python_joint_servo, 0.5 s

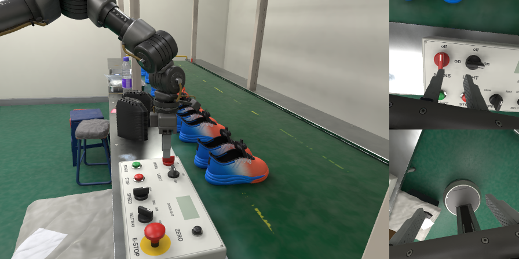R joints 157 -9 -135 89 -25 66 -159, 457 14 1176, 0 0 -100, 0 -100 0, 110. L joints -27 121 -14 88 -46 29 -39, 378 685 891, 0 -1 -100, 61 -79 1, 36. Torso joints 657. Camera 760 105 1236, -42 83 -37, 88 47 5
right.servo_j([2.735, -0.160, -2.362, 1.557, -0.438, 1.148, -2.768])
right.gripper.move(0.110)
left.servo_j([-0.474, 2.108, -0.242, 1.539, -0.800, 0.502, -0.674])
left.gripper.move(0.036)
torso.move(0.657)

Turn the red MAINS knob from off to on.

left.servo_j([-0.555, 2.035, -0.226, 1.442, -0.773, 0.486, -0.623])
